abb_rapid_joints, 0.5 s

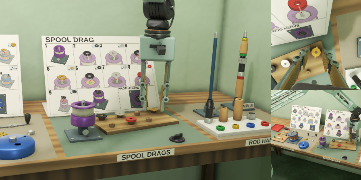R joints 49 66 71 0 43 -28, 666 -726 825, 0 0 -100, -36 -93 0, 47. Torso joints 221. Camera -459 -206 1170, 90 -36 -23, -36 -93 4
MoveAbsJ [48.8,65.8,70.9,0.0,43.4,-28.0], vmax, fine, tool0;
g_MoveTo 46.8;
Set_torso [221.3];

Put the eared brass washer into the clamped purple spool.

g_MoveTo 26.9;
